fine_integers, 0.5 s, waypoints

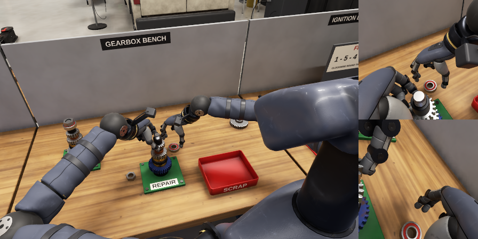R 640 23 904, -5 10 -99, 87 50 0, 71, tips 15 4 124, 24 89 126, 6 91 125, -10 41 64, -21 39 57. L 554 109 996, -13 -45 -88, -96 29 0, 25, tips 15 -19 124, 15 -74 125, 7 -43 66, -9 -40 59, -21 -41 53. Camera -64 255 1572, 75 -28 -61, -37 -93 -2
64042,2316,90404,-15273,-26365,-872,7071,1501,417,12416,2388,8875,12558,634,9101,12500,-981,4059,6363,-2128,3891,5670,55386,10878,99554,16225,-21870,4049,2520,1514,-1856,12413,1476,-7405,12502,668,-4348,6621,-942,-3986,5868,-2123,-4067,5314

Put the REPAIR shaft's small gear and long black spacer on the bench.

57812,6654,97604,-13691,-23778,-3032,6906,1504,450,12415,2383,8952,12550,616,8886,12486,-982,4037,6517,-2077,3874,5894,55757,11771,106554,16218,-21884,4074,1079,1616,-3635,12078,1660,-5834,12193,669,-4451,6315,-1042,-4087,5713,-2122,-4109,5118
